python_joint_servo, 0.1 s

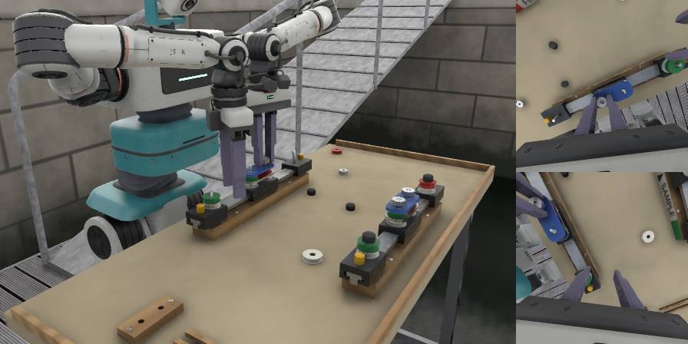R joints 115 43 -107 116 107 -82 13, 395 -162 120, 0 2 -100, 83 -56 -1, 56. L joints 114 19 -102 114 109 -78 74, 338 28 114, 0 0 -100, -29 -96 0, 23. Torso joints 339. Base. Camera 930 -832 463, -54 77 -34, 82 58 -1
right.servo_j([2.004, 0.752, -1.860, 2.024, 1.861, -1.433, 0.229])
right.gripper.move(0.056)
left.servo_j([1.981, 0.327, -1.773, 1.996, 1.906, -1.363, 1.300])
left.gripper.move(0.023)
torso.move(0.339)
base.move(0.000, 0.000, 0.000)

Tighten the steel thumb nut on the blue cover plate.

right.servo_j([1.935, 0.681, -1.882, 1.848, 1.815, -1.390, 0.180])
left.servo_j([1.924, 0.337, -1.716, 1.998, 1.867, -1.418, 0.806])
left.gripper.move(0.000)
